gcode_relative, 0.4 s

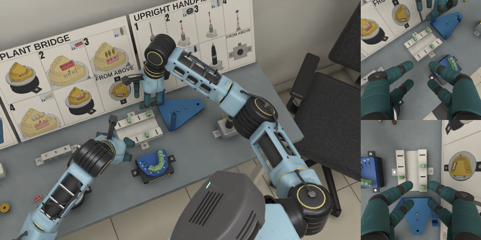R 584 -44 933, -1 21 -98, 100 -1 -1, 24, tips 19 -20 131, 19 20 131, -19 20 131, -19 -20 131. L 451 89 975, 43 -34 -83, -61 -79 1, 24, tips 19 20 131, 19 -20 131, -19 -20 131, -19 20 131. Base. Camera -30 177 2032, 41 -23 -88, -40 -92 6

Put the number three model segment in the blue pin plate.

T1 G91 G1 X0.3 Y1.5 Z-60.8 A-0.1 B-0.1 C0.2 S24.3
T2 G91 G1 X2.9 Y54.5 Z14.9 A-0.7 B-1.0 C-15.1 S24.2
